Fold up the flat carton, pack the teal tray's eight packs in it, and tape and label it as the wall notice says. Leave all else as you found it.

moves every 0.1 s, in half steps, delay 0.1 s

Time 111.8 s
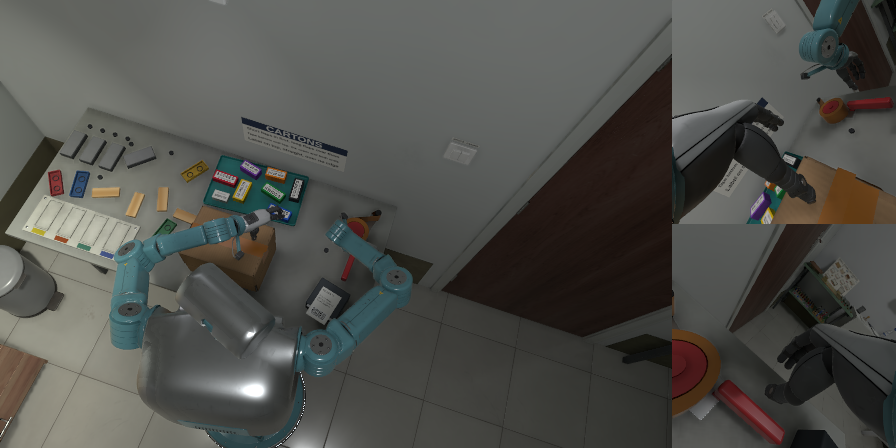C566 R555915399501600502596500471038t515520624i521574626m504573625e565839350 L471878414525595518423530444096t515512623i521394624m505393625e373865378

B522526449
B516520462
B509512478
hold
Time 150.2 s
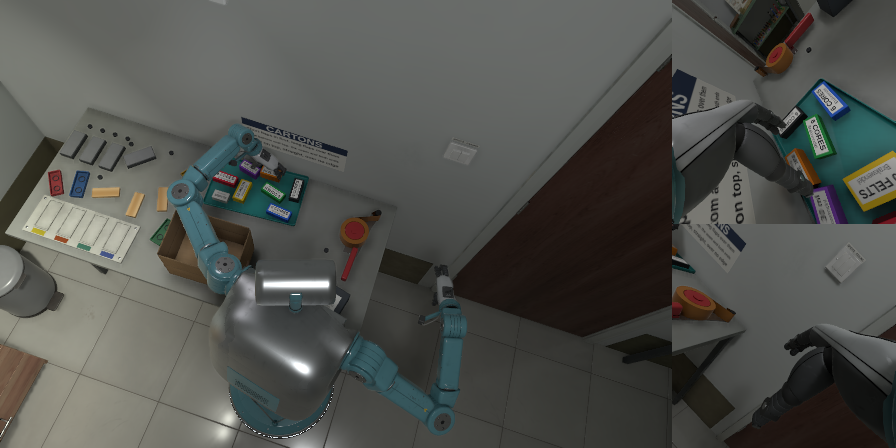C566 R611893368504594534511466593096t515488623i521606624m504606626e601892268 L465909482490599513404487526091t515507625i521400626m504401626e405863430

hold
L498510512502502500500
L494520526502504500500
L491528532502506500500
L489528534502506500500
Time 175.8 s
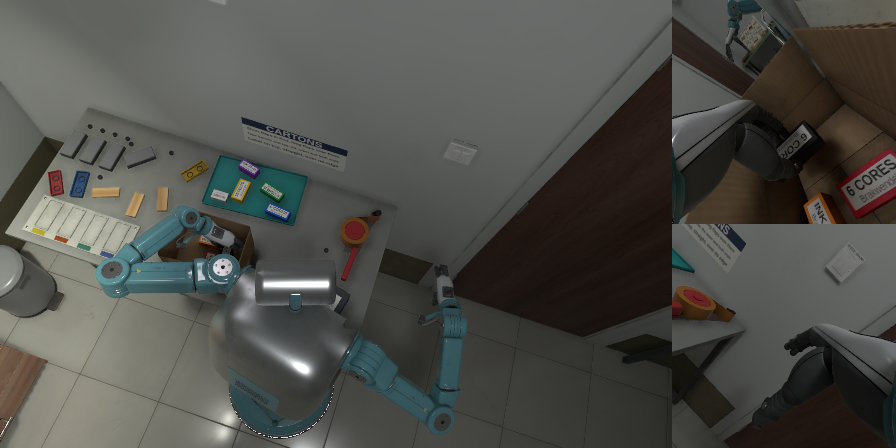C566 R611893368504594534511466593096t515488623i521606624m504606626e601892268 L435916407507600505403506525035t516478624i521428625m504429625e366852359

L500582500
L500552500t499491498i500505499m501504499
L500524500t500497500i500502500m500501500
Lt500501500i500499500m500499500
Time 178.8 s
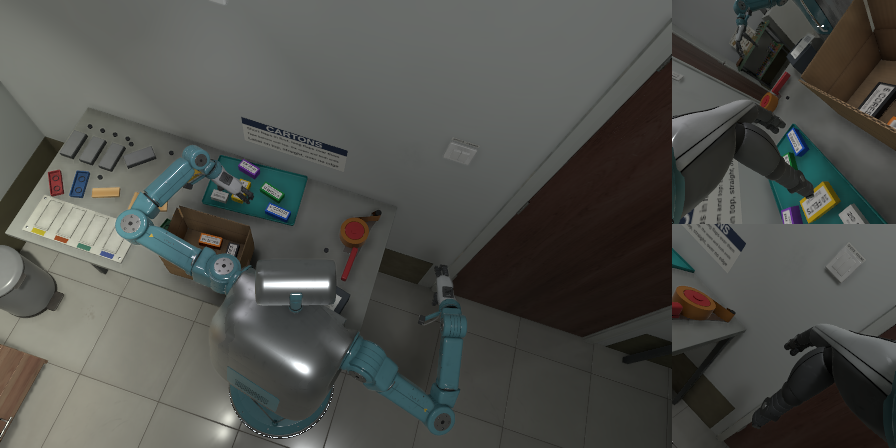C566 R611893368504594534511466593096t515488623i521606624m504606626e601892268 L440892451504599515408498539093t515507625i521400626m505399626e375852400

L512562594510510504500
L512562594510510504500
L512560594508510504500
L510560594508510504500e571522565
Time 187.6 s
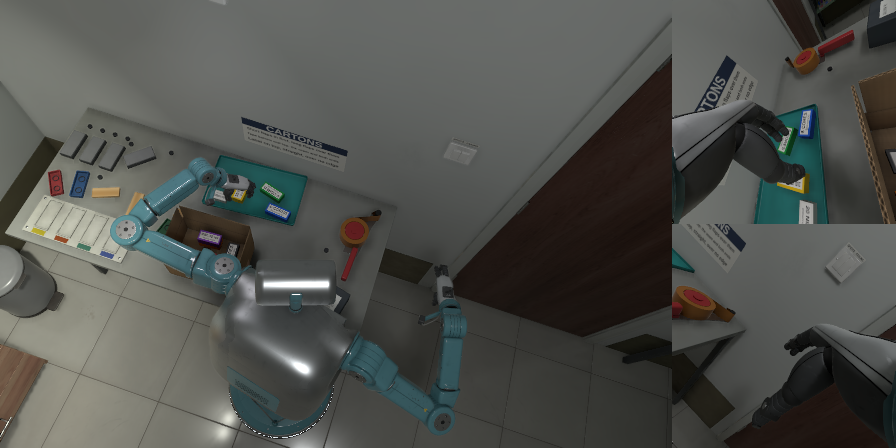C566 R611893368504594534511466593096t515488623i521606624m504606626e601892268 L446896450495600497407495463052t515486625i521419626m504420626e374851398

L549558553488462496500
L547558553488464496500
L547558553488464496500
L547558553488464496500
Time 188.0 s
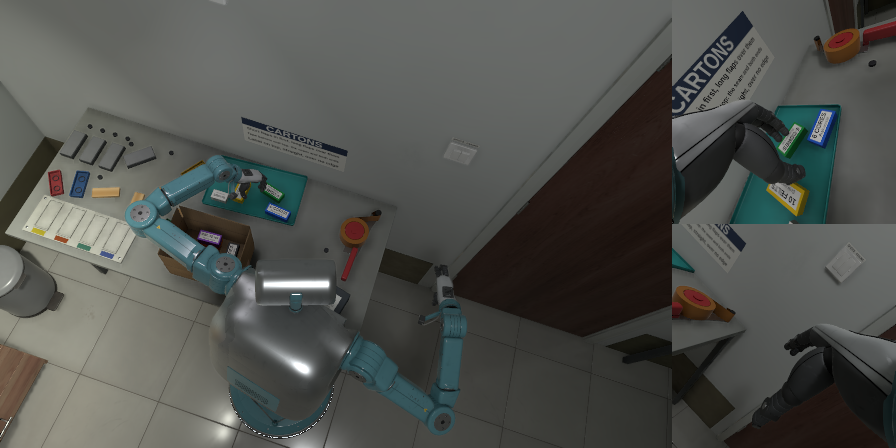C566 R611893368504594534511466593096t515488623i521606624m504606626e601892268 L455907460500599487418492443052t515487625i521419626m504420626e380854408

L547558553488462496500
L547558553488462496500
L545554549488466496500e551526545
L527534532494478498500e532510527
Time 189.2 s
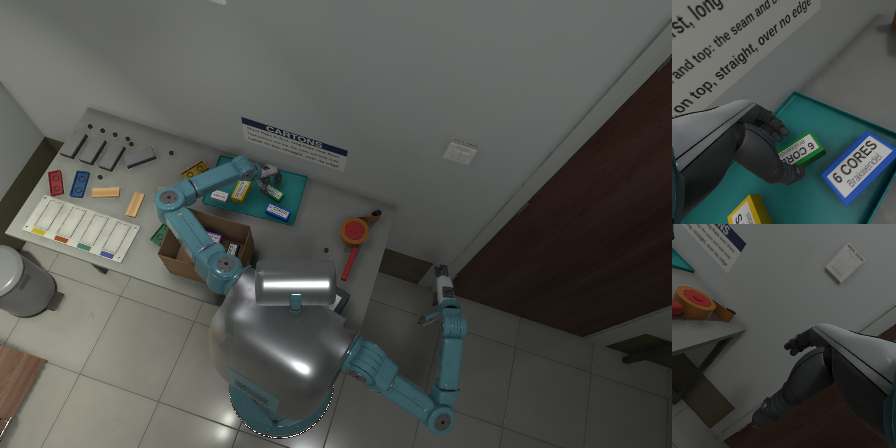C566 R611893368504594534511466593096t515488623i521606624m504606626e601892268 L470929474511597476444486418052t515487625i521419626m504420626e394864422

L500524498
hold
hold
Lt500497500i500503500m500503500
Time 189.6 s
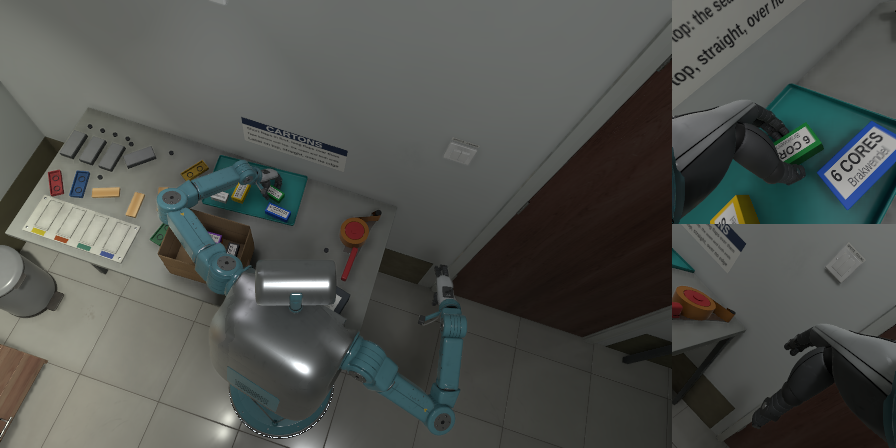C566 R611893368504594534511466593096t515488623i521606624m504606626e601892268 L470934474511597477444487418052t515487625i521419626m504420625e395866423

Lt500495500i500505500m500505500
Li500505500m500505500
Lt500496500i500505500m500505500
Lt500496500i500505500m500505500
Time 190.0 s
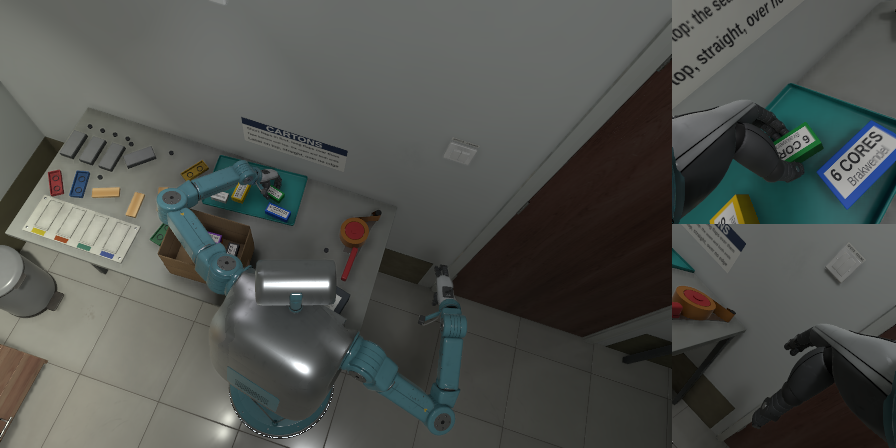C566 R611893368504594534511466593096t515488623i521606624m504606626e601892268 L470935474511597477444487418043t515482625i521424626m504424625e395866423

Lt500496500i500506500m500505500
Lt500499500i500506500m500502500
Li500501500
Lt500494499i500503499m500501499
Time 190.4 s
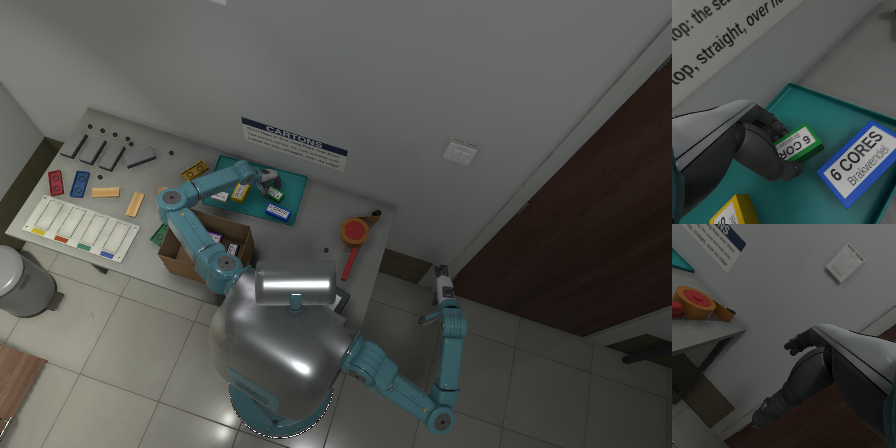C566 R611893368504594534511466593096t515488623i521606624m504606626e601892268 L470935474511597476444486418038t515482625i521429626m504428626e395866423

Lt501488498i500505499m500503499
L500492500t501486497i500507498m500504499
L500452500
L496410498500502500500i500509498m500505499
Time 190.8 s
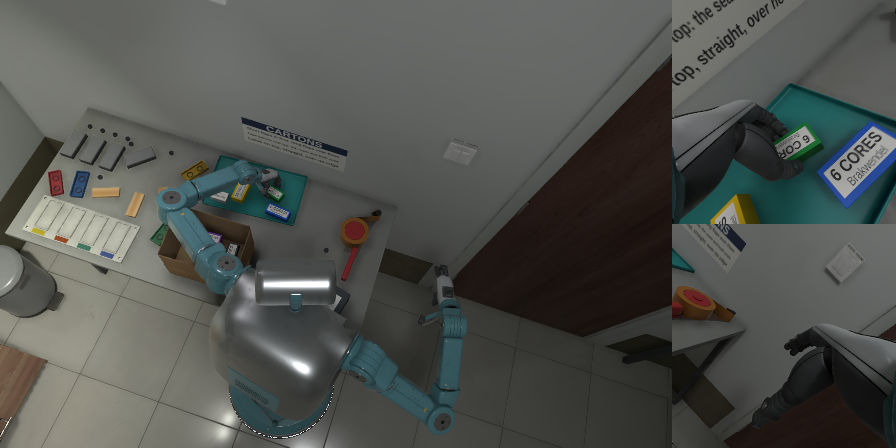C566 R611893368504594534511466593096t515488623i521606624m504606626e601892268 L470933474511597476444486418036t515479624i521428625m504428625e395866423

L486392482500510500500
L475396464500518500500
L461410447500528500500
L453422435498536500500
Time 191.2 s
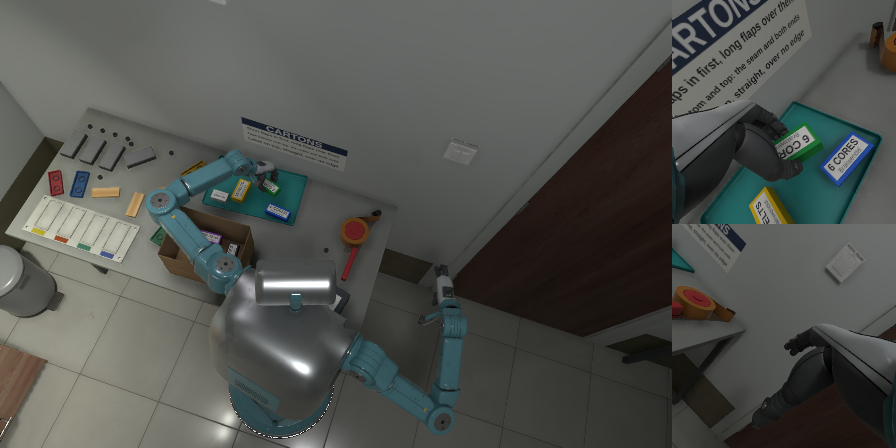C566 R611893368504594534511466593096t515488623i521606624m504606626e601892268 L466912469509597476437487424036t515479624i521429625m504428625e390860419

L449430427498538500500
L447430425498538498500
L447430425498540498500
L447432425498540500500
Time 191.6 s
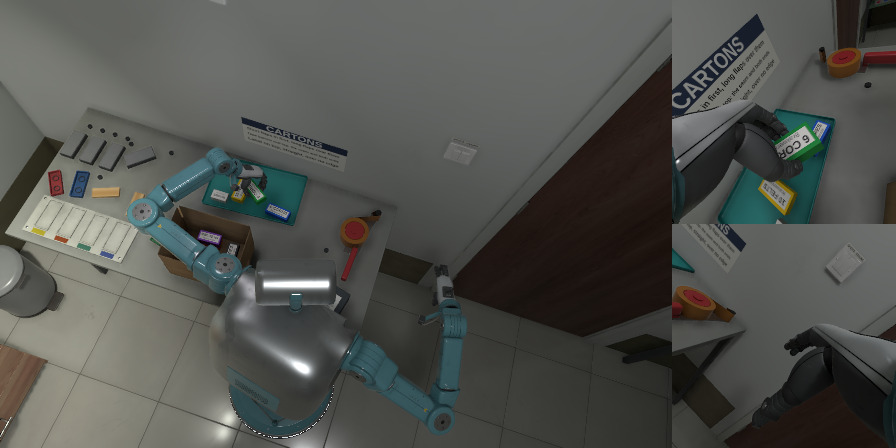C566 R611893368504594534511466593096t515488623i521606624m504606626e601892268 L455896454503597474418487444036t515479624i521429625m504428625e380854408

L445438423500540500500
L441448419500540500500e471490444
L437462413498542500500e469498435
L437476411498542500500e473500434
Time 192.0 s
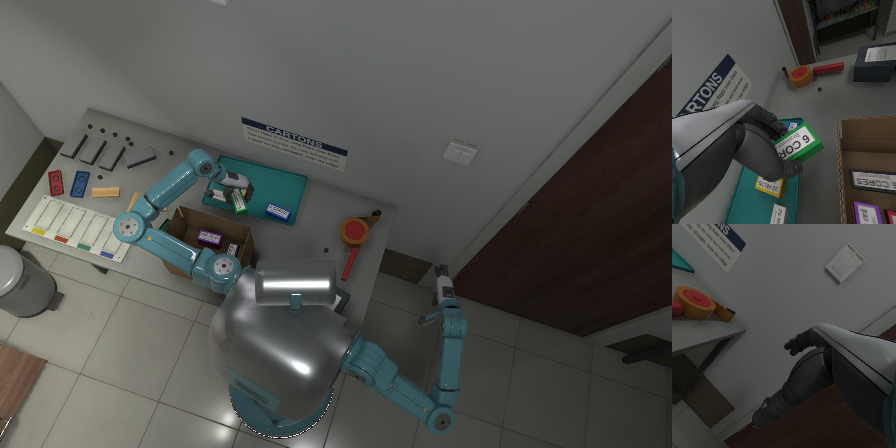C566 R611893368504594534511466593096t515488623i521606624m504606626e601892268 L441883435494597476404488473036t515479624i521429625m504428625e372850393

L436488409498540500500e475500426
L434494407498540500500e477504420
L434498405498538500500
L434504405498538500500
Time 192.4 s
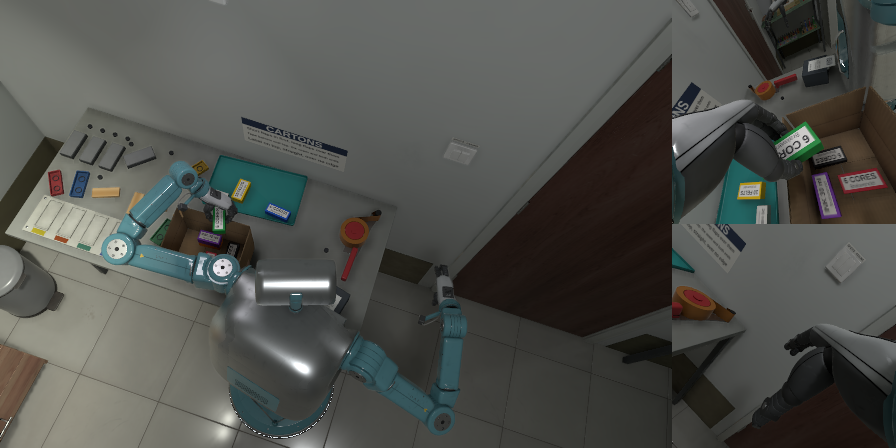C566 R611893368504594534511466593096t515488623i521606624m504606626e601892268 L429881418489597478401488498036t515479624i521429625m504428625e368851380

L437520411498538500500
L445542421498534500500
L463574449498522502500e501520438
L482600476e503522462
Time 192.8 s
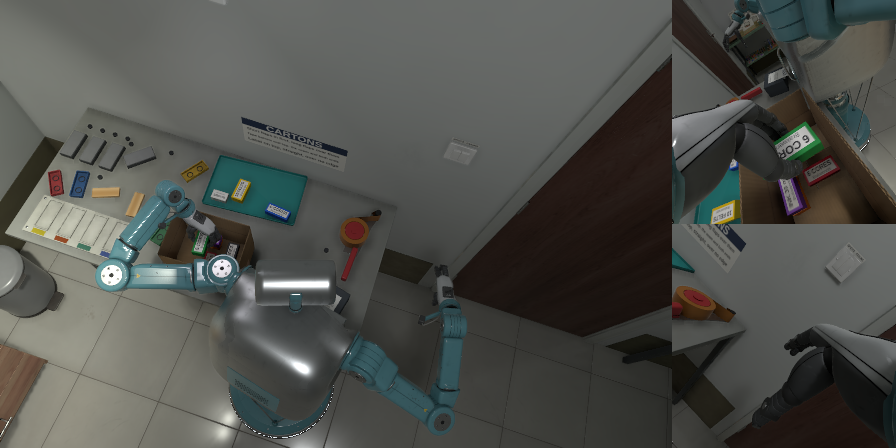C566 R611893368504594534511466593096t515488623i521606624m504606626e601892268 L416888400484597481403488522036t515479624i521429625m504428625e366853361

L496612494500504502500e502516486
L500614498e500512494
L500614500500500502500e498510504
L500608500e500512516
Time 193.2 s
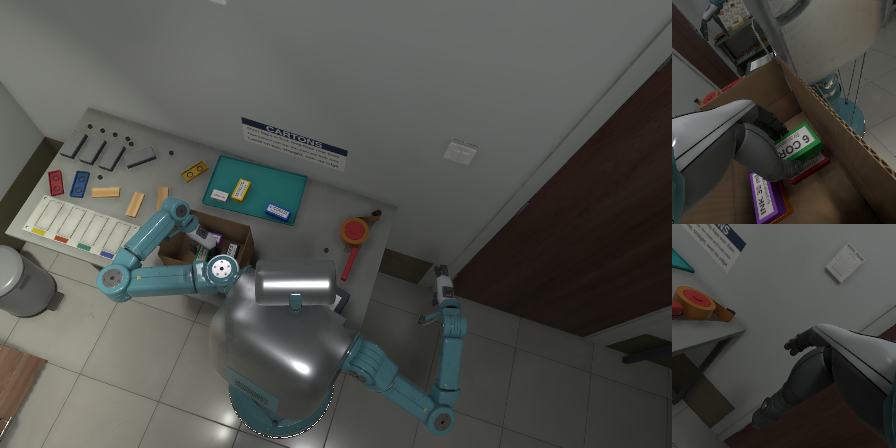C566 R611893368504594534511466593096t515488623i521606624m504606626e601892268 L415915398482596481404487525036t515479624i521429625m504428625e366857357

L500582500
L500552500502500500500t501491499i499506499m500504499
L500524500t500497500i500502500m500501500
Lt500501500i500499500m500499500
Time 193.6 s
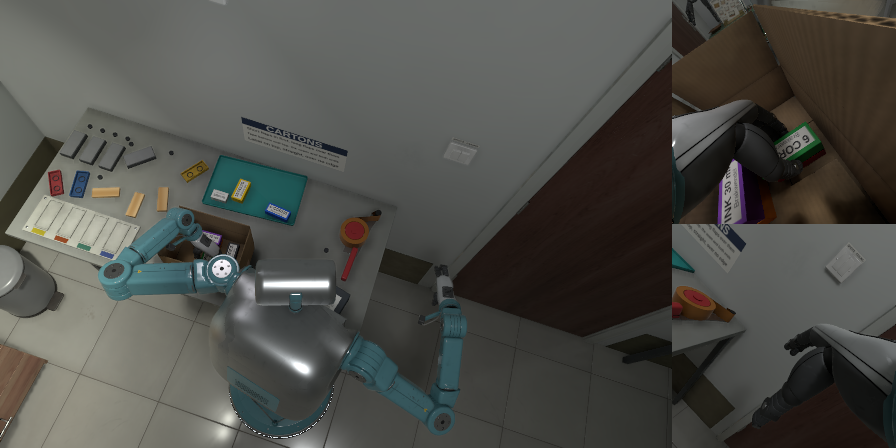C566 R611893368504594534511466593096t515488623i521606624m504606626e601892268 L415928399482596481404487525036t515480624i521429625m504428625e366858359

L500500500t500501500m500498500
L500500500t500501500i500498500m500498500
Lt500502500i500498500m500497500
Lt500503500i500496500m500496500
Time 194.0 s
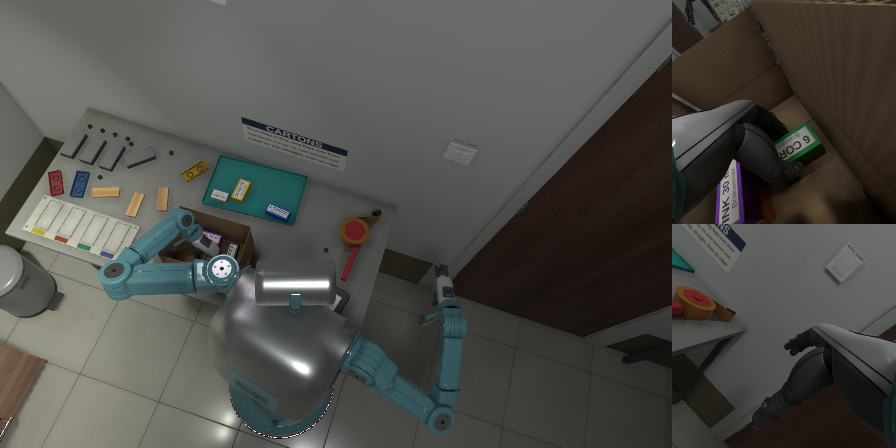C566 R611893368504594534511466593096t515488623i521606624m504606626e601892268 L415928399482597481404486525040t515482624i521427625m504426625e366858359

Li500497500m500497500
Lt500501500i500497500m500498500
hold
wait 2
L500454500t500505500i500495500m500495500
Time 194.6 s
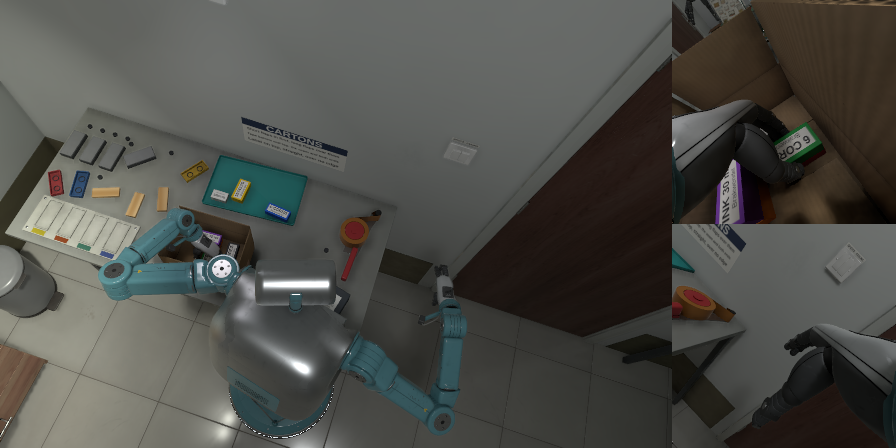C566 R611893368504594534511466593096t515488623i521606624m504606626e601892268 L415928399482597481404486525046t515484624i521423625m504422626e366858359

L500406500e502490482
L500386500e500490480
L500388500500500498500i500498500e502492492
L500388504e500490504
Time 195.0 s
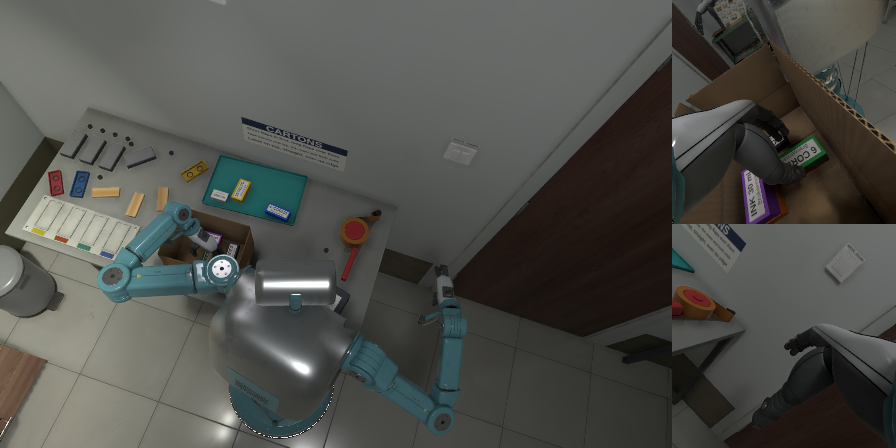C566 R611893368504594534511466593096t515488623i521606624m504606626e601892268 L415912399482597482404486525055t515488624i521418625m504418626e366857356

L504390512498500496500e498490524
L513410538500502496500e497490560
L521434568504502494500
L530464593506504492500
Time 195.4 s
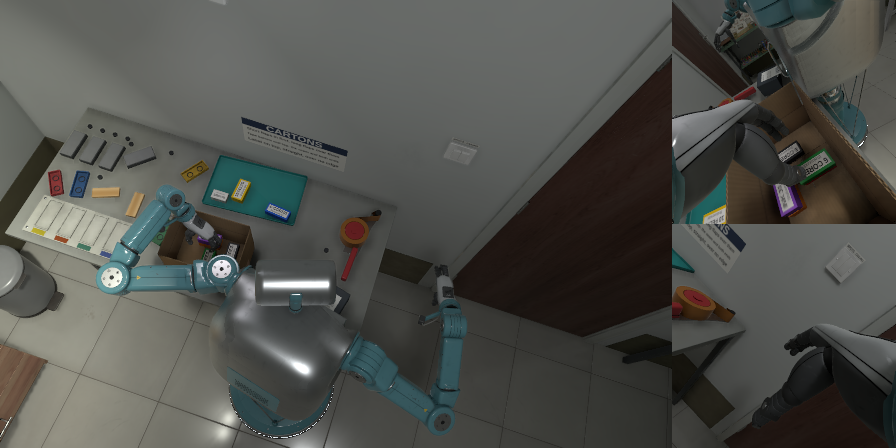C566 R611893368504594534511466593096t515488623i521606624m504606626e601892268 L416890402484597483404488525056t515489624i521418626m504418626e366855361

L534486603506504492500
L534498607508504494500
L534502607508502492500
L534514605510504492500
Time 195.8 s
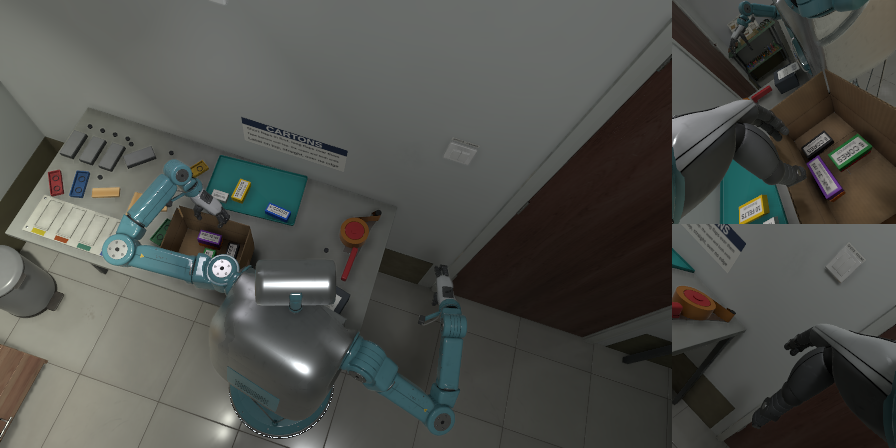C566 R611893368504594534511466593096t515488623i521606624m504606626e601892268 L423885423488598487404492527056t515489624i521417626m504418626e368853383

L534526603510504492500
L532544597510504492500
L529562588510504492500
L525574580510504492500
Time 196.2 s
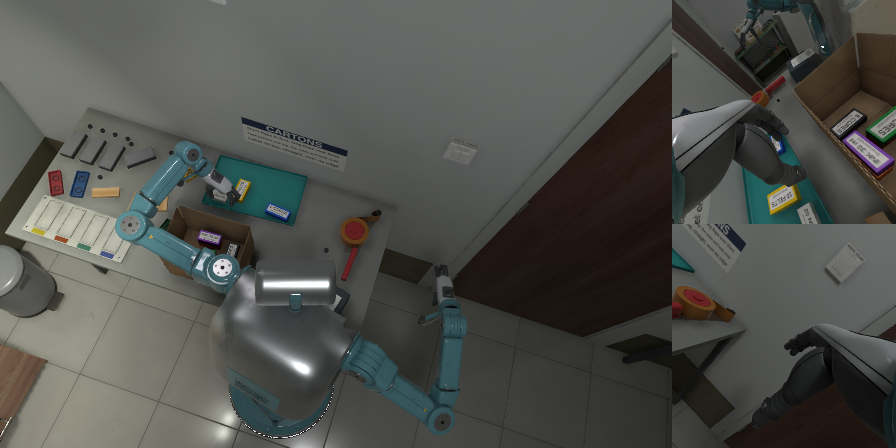C566 R611893368504594534511466593096t515488623i521606624m504606626e601892268 L430891445494600493405497530056t515489624i521417626m504418626e375853400

L523580574510502492500
L523584572510502494500
L523586572510504494500
L523586572510504492500
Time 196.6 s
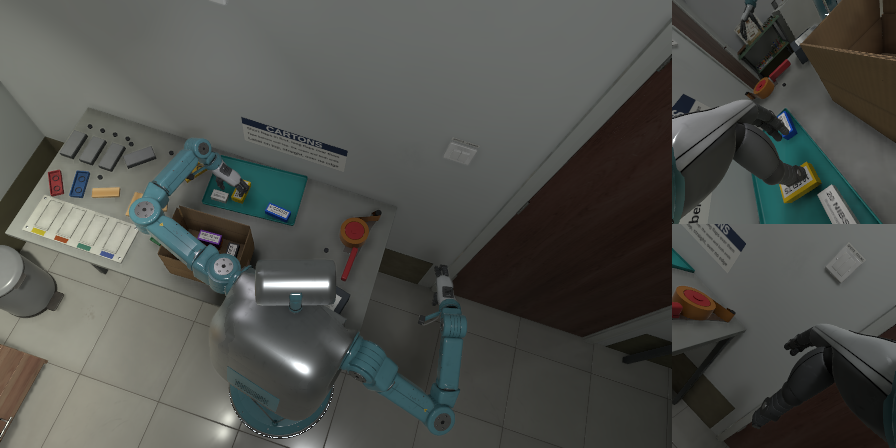C566 R611893368504594534511466593096t515488623i521606624m504606626e601892268 L436909463500600500405500532056t515489624i521417626m504418626e385856414

L519580566510504494500
L511550542508502496500
L504520516
hold
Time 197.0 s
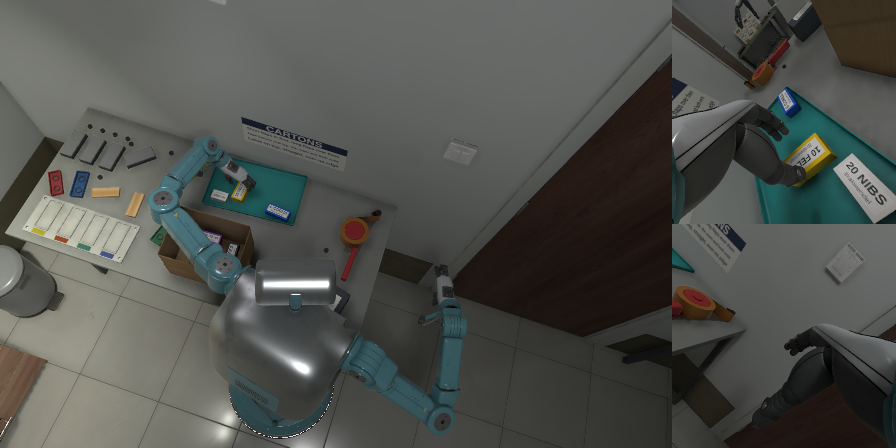C566 R611893368504594534511466593096t515488623i521606624m504606626e601892268 L440922474504600504406502535056t515489624i521417626m504418626e391860420

hold
L500528500
L500552500e510508508
L500554500
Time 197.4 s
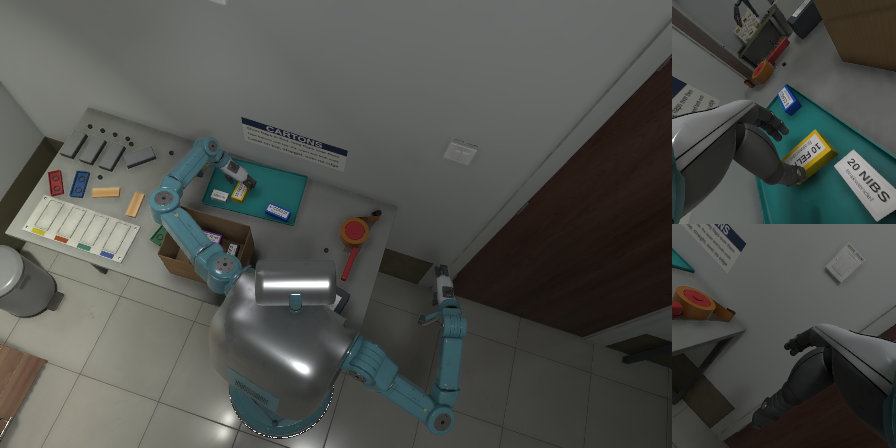C566 R611893368504594534511466593096t515488623i521606624m504606626e601892268 L440924475504600505406502534056t515489624i521417626m504418626e392861420

L500540500
L500524498
L500508500
hold
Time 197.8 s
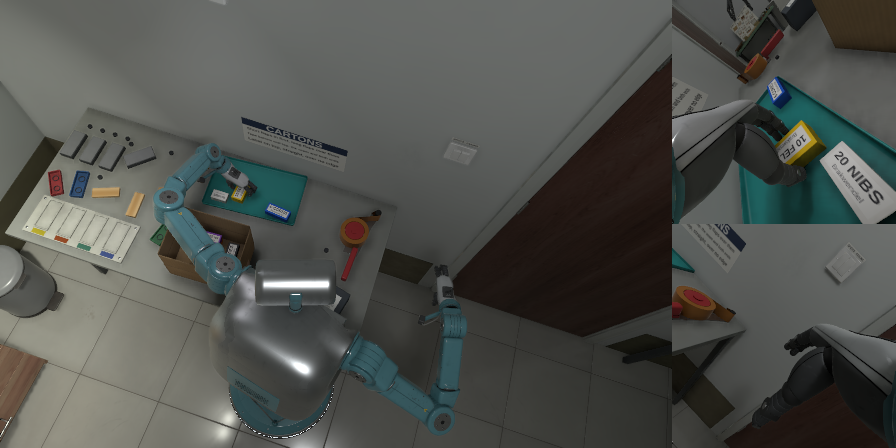C566 R611893368504594534511466593096t515488623i521606624m504606626e601892268 L440934474504600505406502534056t515489624i521417626m504418626e393863422

Lt500497500i500503500m500503500
Lt500494500i500505500m500505500
Li500505500m500505500
Lt500495500i500505500m500505500
Lt500496500i500505500m500505500
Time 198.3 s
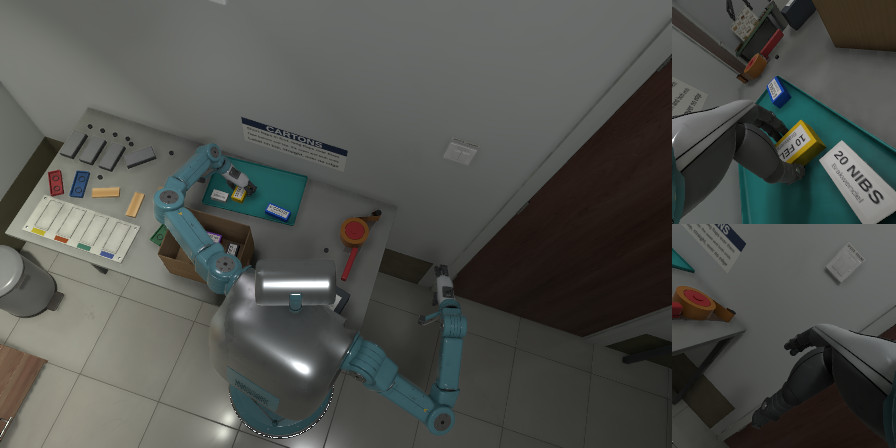C566 R611893368504594534511466593096t515488623i521606624m504606626e601892268 L440933474504600505406502534047t515484624i521422626m504422626e393863422

Lt500496500i500505500m500505500
Lt500501500i500506500m500502500
Lt500497499i500502499
Lt500492499i500504499m500502499
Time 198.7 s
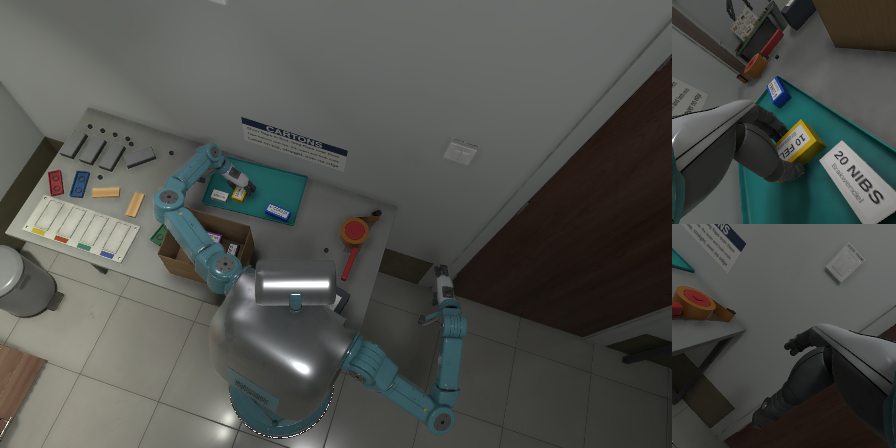C566 R611893368504594534511466593096t515488623i521606624m504606626e601892268 L440933474504600505406502534042t515483625i521426626m504426626e393863422

Lt501486498i499505499m500504499
L500492500
L500454500t501487498i500508499m500505499
L500412496t501488498
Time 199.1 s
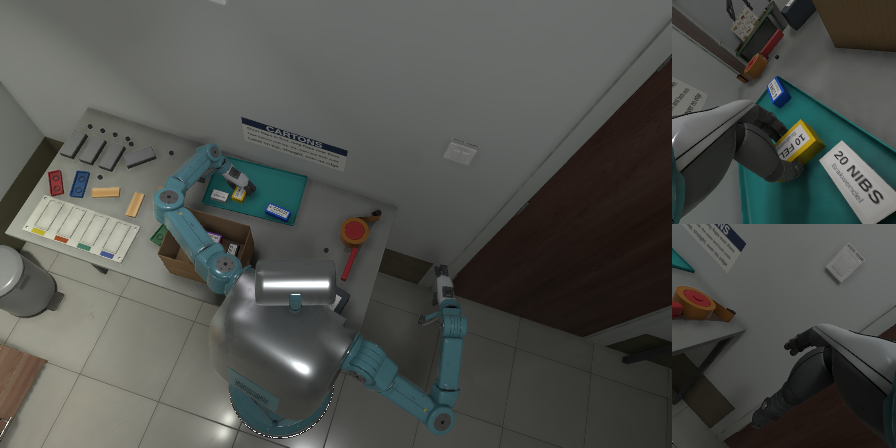C566 R611893368504594534511466593096t515488623i521606624m504606626e601892268 L440933474504600505406502534040t515481624i521426625m504426626e393863422

L498392480
L497394462500498500500
L493406442498496500500
L493416428498496500500
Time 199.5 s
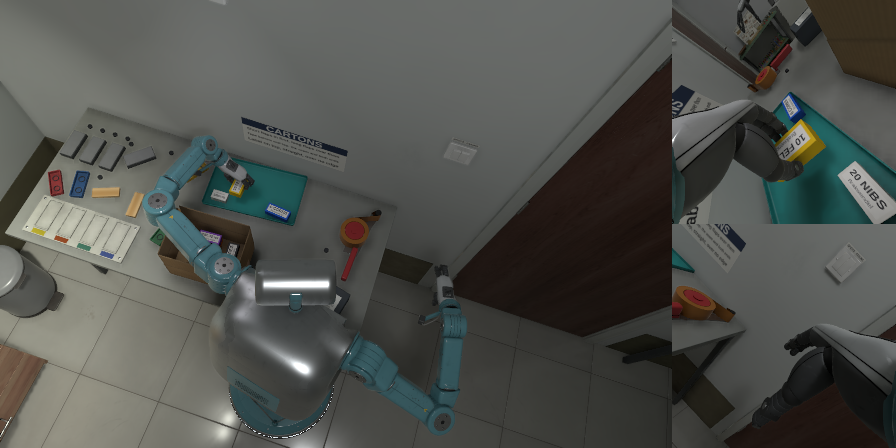C566 R611893368504594534511466593096t515488623i521606624m504606626e601892268 L440913470504600506406502534039t515481624i522427625m504426626e387857416

L493422420
L493422418498496500500
L493426414e461494437
L494432410498496498500e465504435
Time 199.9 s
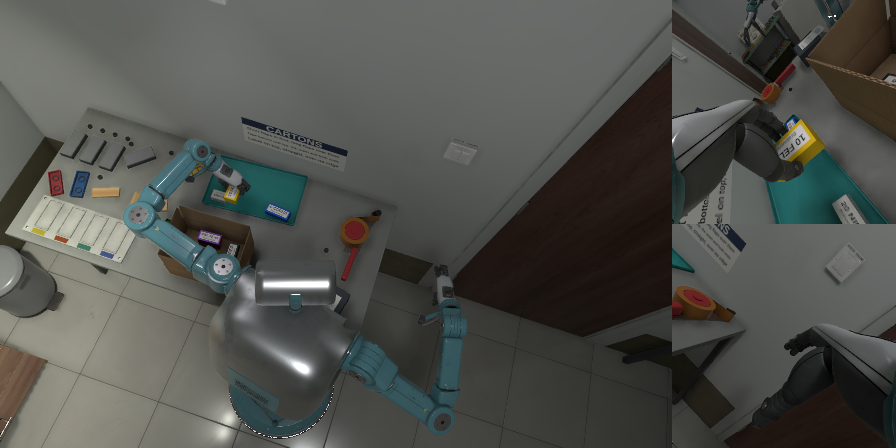C566 R611893368504594534511466593096t515488623i521606624m504606626e601892268 L438895454503600506405501531039t515481624i522427625m504426626e377853403

L492444404498496498500
L492458398498496500500
L492476392498496500500
L490492388
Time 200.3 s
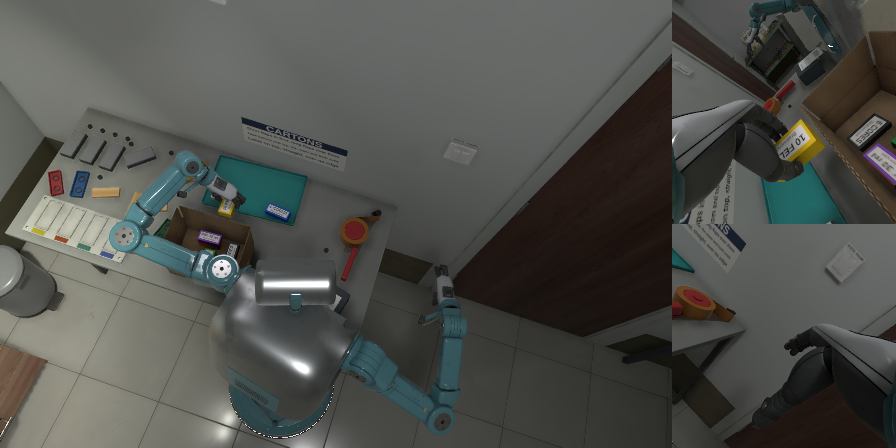C566 R611893368504594534511466593096t515488623i521606624m504606626e601892268 L436883434503600506404501528039t515481624i522427625m504426626e370854388

L490512390498496498500e482514394
L494532402e490522398
L495566432e497518414
L497594466498500500500e501512442
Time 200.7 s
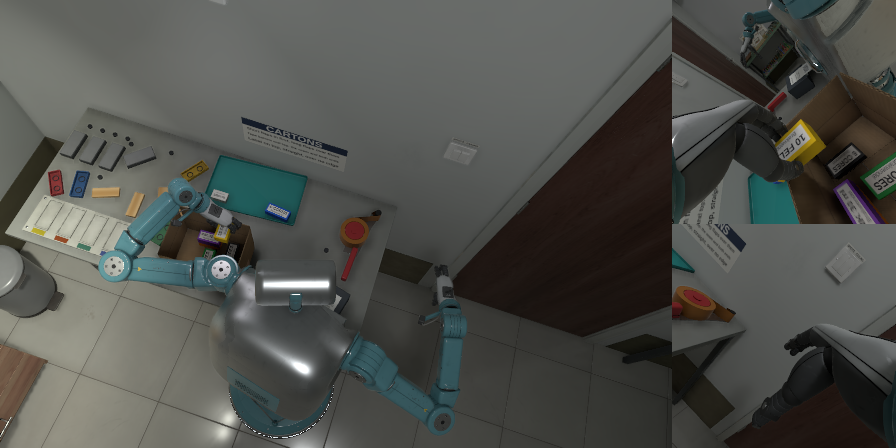C566 R611893368504594534511466593096t515488623i521606624m504606626e601892268 L435885411503600506403502525039t515481624i522427625m504426626e366856367

L500608488e501508468
L500612496e500504486
L500612498e500504500
L500606500e500506512
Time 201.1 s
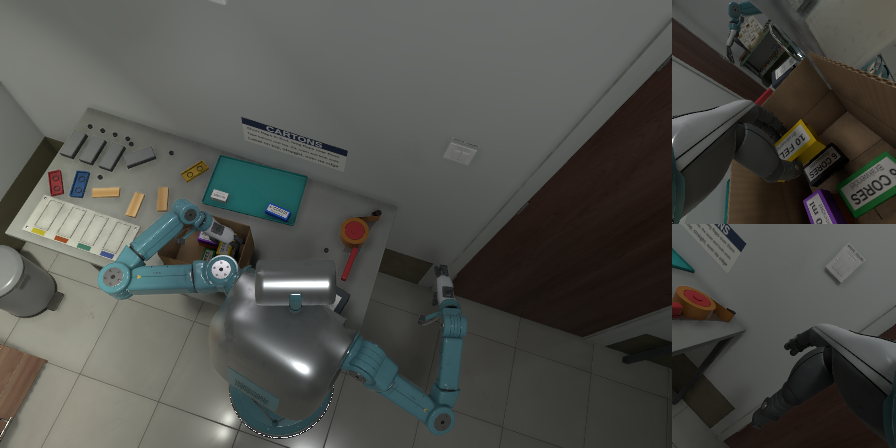C566 R611893368504594534511466593096t515488623i521606624m504606626e601892268 L434907407503600505403502525039t515481624i522427625m504426626e366858358

L500582500
L500552500t500491499i499506499m500504499
L500524500t500497500i500502500m500501500
Lt500501500i500499500m500499500
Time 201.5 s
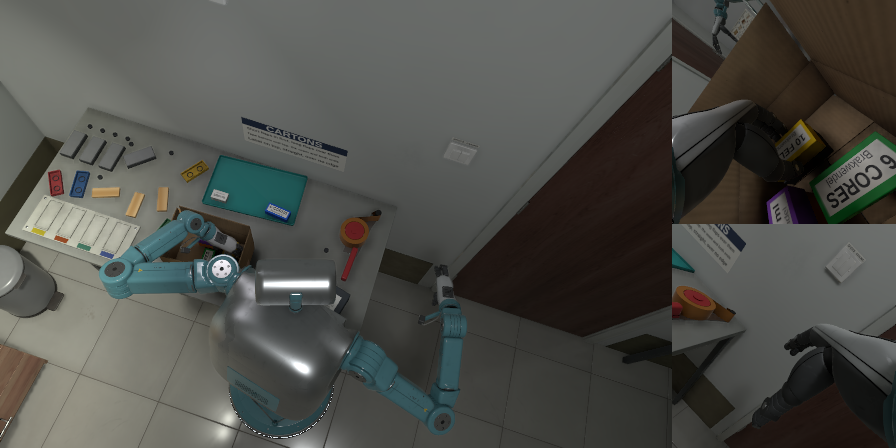C566 R611893368504594534511466593096t515488623i521606624m504606626e601892268 L434925406503600505403502525039t515481624i521427625m504426626e366859361

Lt500501500m500498500
Lt500501500i500498500m500498500
Lt500502500i500497500m500497500
Lt500504500i500495500m500495500
Lm500496500
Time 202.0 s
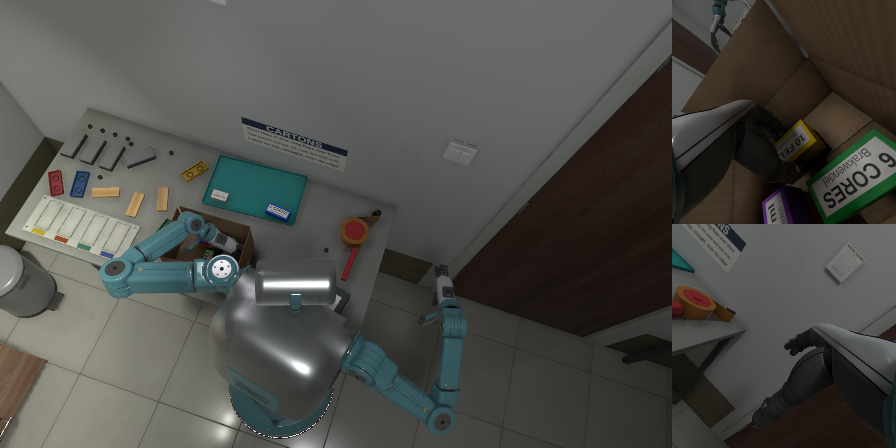C566 R611893368504594534511466593096t515488623i521606624m504606626e601892268 L434926406503600505403502525046t515484625i521423626m504423626e366859361

Lt500502500
hold
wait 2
L500456500i500499500
L500410500e500496478
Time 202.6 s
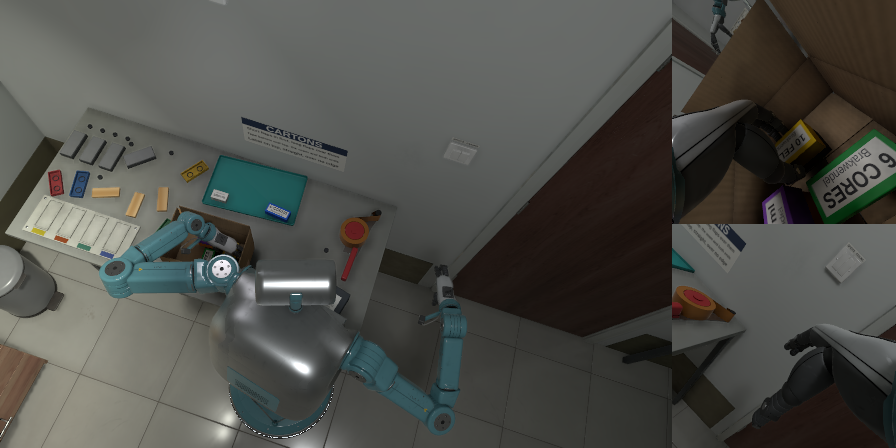C566 R611893368504594534511466593096t515488623i521606624m504606626e601892268 L434925406503600505403502525051t515487625i521420626m504420626e366859360

L500388500e498496480
L500388502e498498494
L502390506498496500500e500496514
L508396514498492500500
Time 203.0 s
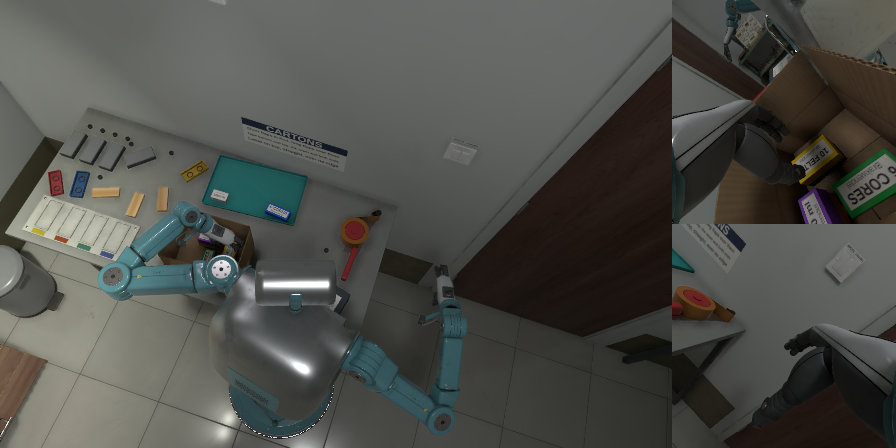C566 R611893368504594534511466593096t515488623i521606624m504606626e601892268 L434904407503600506403502525052t515487625i522419626m504420626e366858358

L519416536494480500500
L529442556492470500500
L535470569490464500500
L535490569490464500500
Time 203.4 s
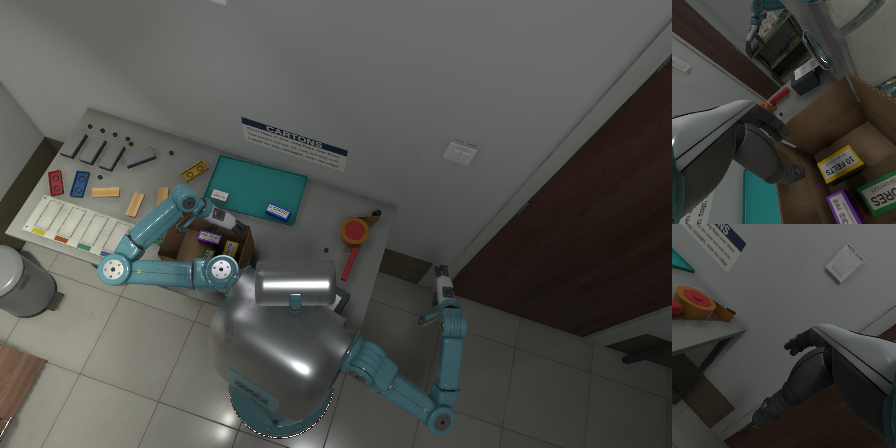C566 R611893368504594534511466593096t515488623i521606624m504606626e601892268 L438887414502600503401502512052t515487625i522419626m504420626e366855368

L535500567492462500500
L537506565492462500500
L537512561492462498500
L537520555492462500500
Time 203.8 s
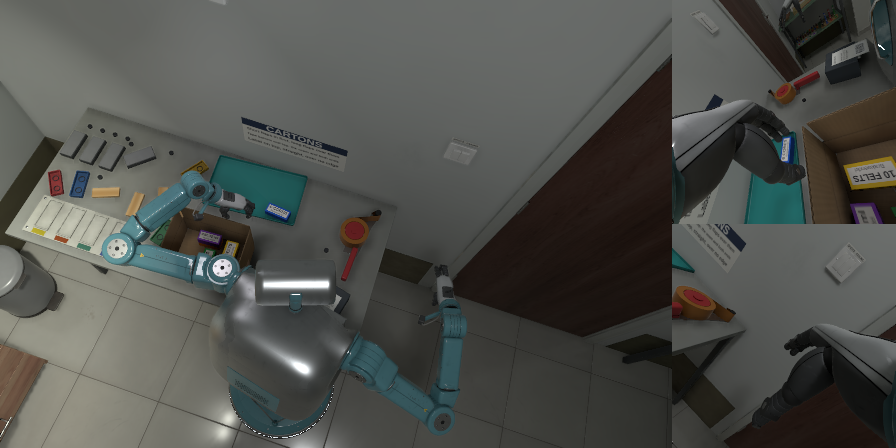C566 R611893368504594534511466593096t515488623i521606624m504606626e601892268 L445886427502600496401501484052t515487625i522419626m504420626e368851382

L537528549492462500500
L539536543492462500500
L539544537492464500500
L539552533492464500500
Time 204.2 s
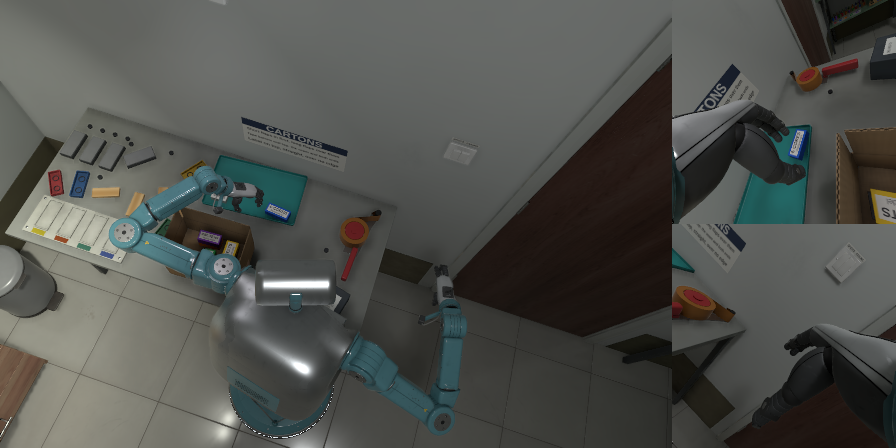C566 R611893368504594534511466593096t515488623i521606624m504606626e601892268 L453892438504599489409499458052t515487625i522419626m504420626e372850392

L540556529492462500500
L540558527492462500500
L540558525492462500500
L540558527492462500500
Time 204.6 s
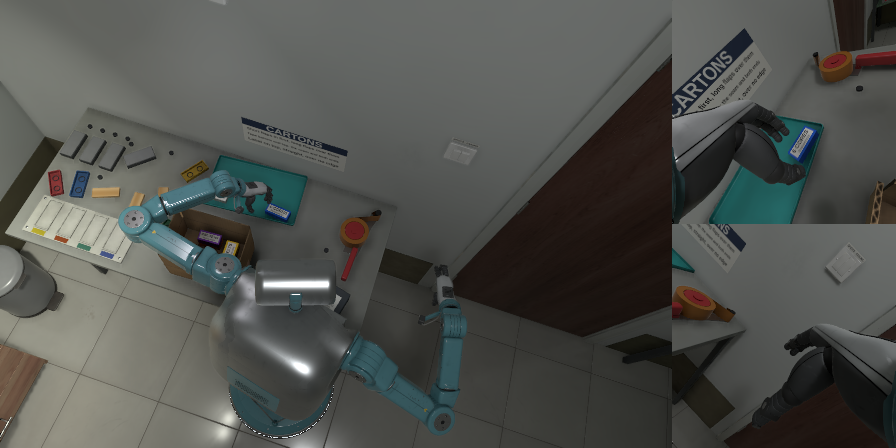C566 R611893368504594534511466593096t515488623i521606624m504606626e601892268 L463905445508598484426495433052t515487625i522419626m504420626e378853404

L540558525492462500500
L540558525490462502500
L540560527490462502500
L538554525492466500500
